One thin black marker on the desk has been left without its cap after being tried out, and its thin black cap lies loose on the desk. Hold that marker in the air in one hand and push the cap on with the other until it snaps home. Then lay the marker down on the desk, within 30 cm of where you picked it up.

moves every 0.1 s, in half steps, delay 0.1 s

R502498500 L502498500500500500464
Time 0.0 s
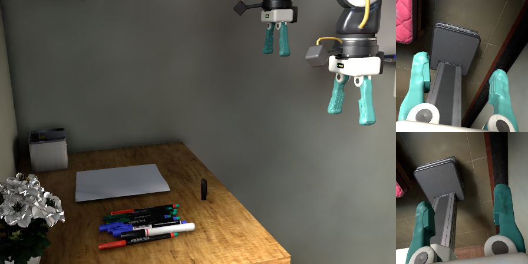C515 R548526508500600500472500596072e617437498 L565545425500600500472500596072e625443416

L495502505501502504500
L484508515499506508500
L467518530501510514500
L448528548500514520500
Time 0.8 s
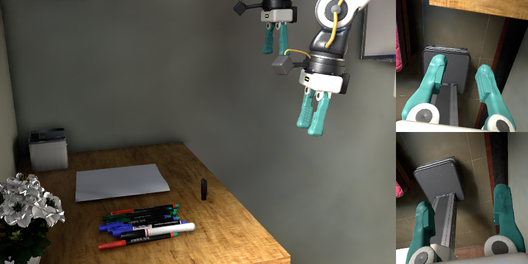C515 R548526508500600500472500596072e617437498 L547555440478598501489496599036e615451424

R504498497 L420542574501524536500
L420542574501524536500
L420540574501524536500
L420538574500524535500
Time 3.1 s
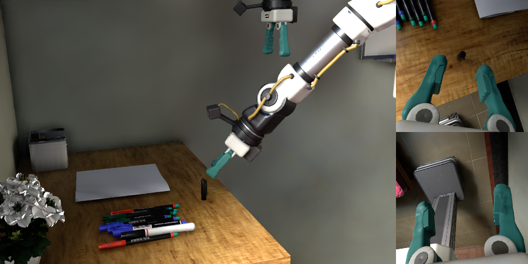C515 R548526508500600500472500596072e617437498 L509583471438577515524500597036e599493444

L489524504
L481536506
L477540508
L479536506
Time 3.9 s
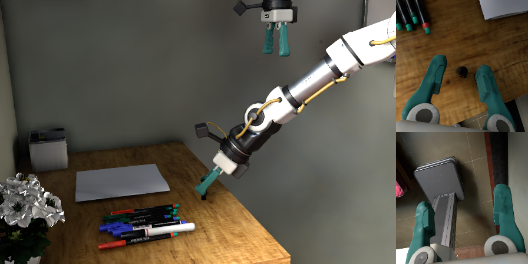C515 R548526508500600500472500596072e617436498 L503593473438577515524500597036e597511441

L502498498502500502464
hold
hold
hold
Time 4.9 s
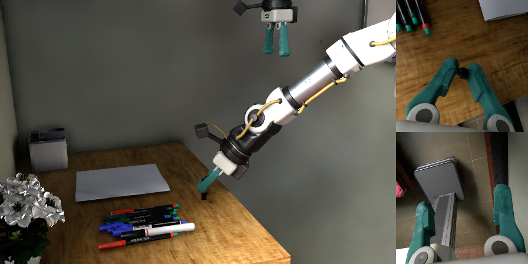C515 R548526508500600500472500596072e617437498 L503593473437576516524499597009e597510440

L503428493506498497500
R502500498500500500460 L501412484511496496500
R492506489498500502460 L499414470523492492500
R478518478495500505460 L501436461530488488500
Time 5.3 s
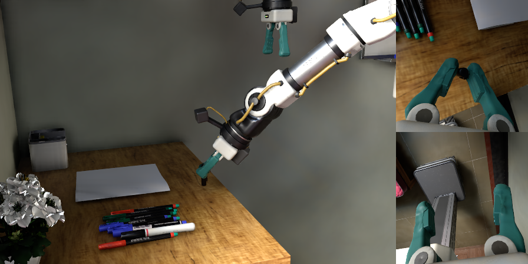C515 R548527508500600499472501596070e617437498 L503579471438576519521492597009e595494437

R456536459492500510460 L500458455538486487500
R439550444488500512461 L498474456541488489500
R429558436486502513500 L496484456541488489500
R423562433484502515500 L498488454539488489500
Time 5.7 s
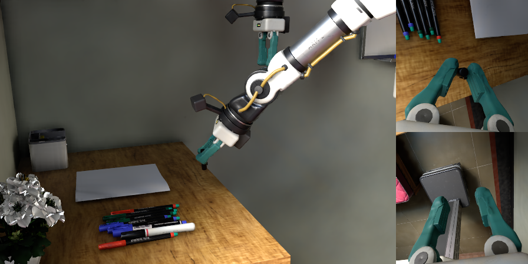C515 R539534500495600494472505596032e606440498 L503573463442575531512470595009e592489419

R422564431485502517500 L500488453540488487500
R422564429485500517500 L500488453541488489500
R422564429485500517500 L498486454541486489500
R420562429483502517500 L498488454541486489500
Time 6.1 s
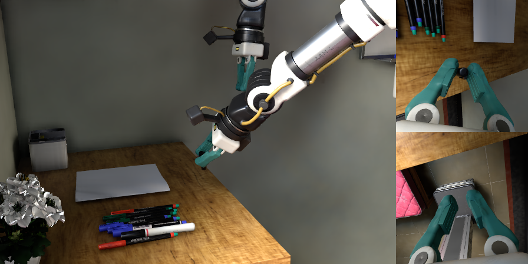C515 R522548485485597483472512595011e591449497 L502571454444569546499444583009e591493401

R420562431483502517500 L498488454541486489500
R420562431483502517500 L497488452541486489500
R420564429485500517500 L497486452541486489500
R420564431485502517500 L497486452539486489500
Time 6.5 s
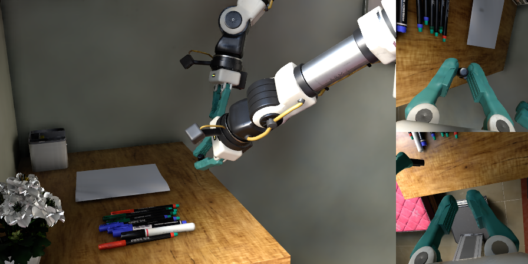C515 R508559474477594474472519594011e578462496 L502570446444562556489428568009e594501387

R420564429483502517500 L497488452539488489500
R422562431483502517500 L497488452541488489500
R425564432485502517500 L498488454541486489500
R425568434484502515500 L498488454539486489500
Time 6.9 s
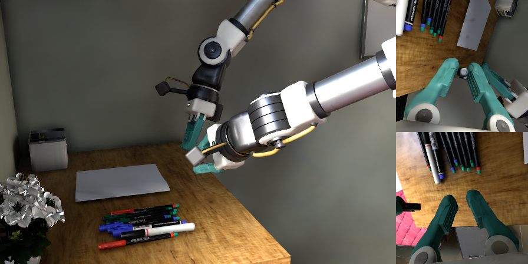C515 R493572460469588465470526592011e569480493 L501567438444550565477414546009e598509378

R437578446486502513500 L498488456537486491500
R454582460490500512500 L498490458535488492500
R476572478494500509500 L500490467529490493500
R490554492 L502492477521494494500
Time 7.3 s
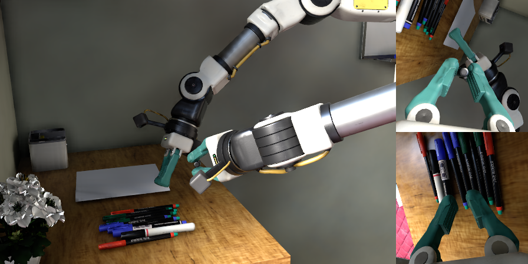C515 R481589450463583459469531590011e565504489 L500565428440537571468408520009e602516374

R500528500 L502496489
hold
hold
R502498502
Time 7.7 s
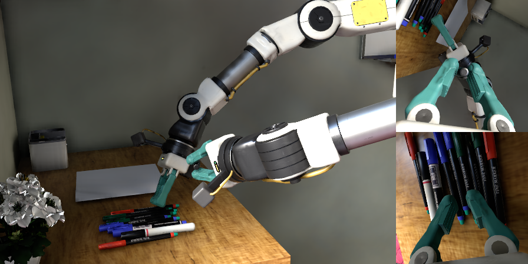C515 R481593450462582458468531590011e565508489 L500565427440534572466407516009e602517374

hold
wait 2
R504494501 L502498502
hold
R504494501
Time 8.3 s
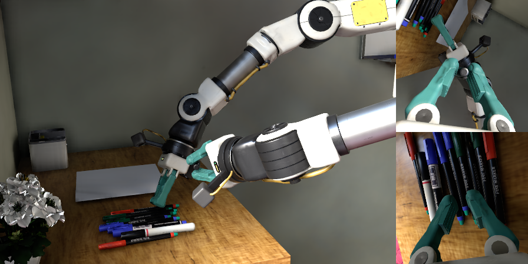C515 R481593450461582458468531590011e565507489 L500565427440534572466407516009e602517374

hold
hold
R506508501
R509516503
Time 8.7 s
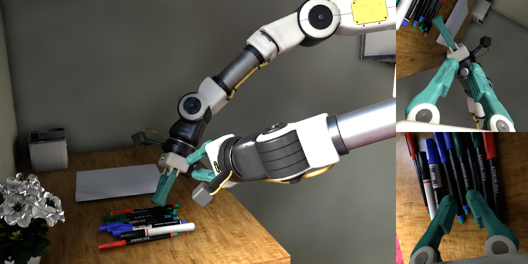C515 R481593450461582458468531590011e565508489 L500565427440534572466407516009e602517374

R509520503500502500500
R507516503
R508508501
R511504504
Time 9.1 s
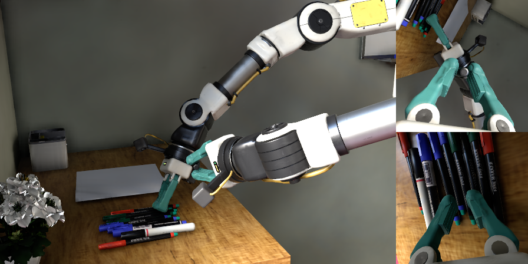C515 R482596451461582458469531590011e565510489 L500565427440534572466407516009e602517374

R524504508 L502498502
R539504513 L502498502
R554502517
R560502519
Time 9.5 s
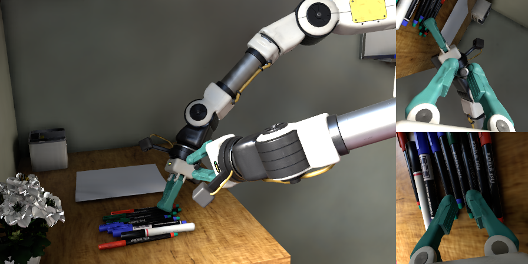C515 R487596453461582459469531590011e565503494 L500565427440534572466407516009e602517374

R556502516
R545502512
R527502505
hold
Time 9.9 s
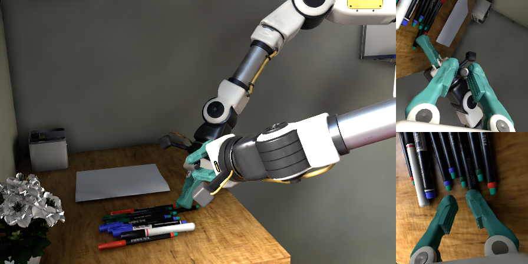C515 R495596455461582459469531590011e565497501 L500565427440534572466407516009e602517374

hold
hold
hold
R504494501506498497500
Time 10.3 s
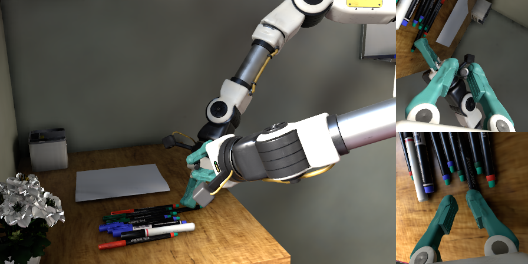C515 R495596455461582459469531590011e565497501 L500565427440534572466407516009e602517374

R505488503509498496509
R503490506520498496500
R504498509530498495500
R504500511537498493500
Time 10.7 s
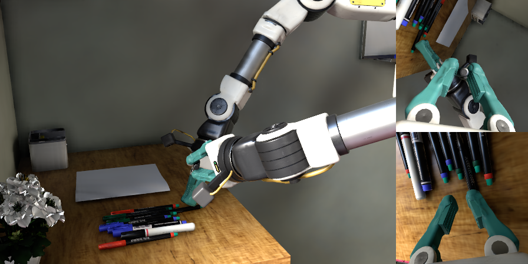C515 R496596456464587468469521593016e566493492 L500565427440534572466407516009e602517374

R504502511539498493500
R502504510534498496500
R501510506524498498500
R501516504514500499500
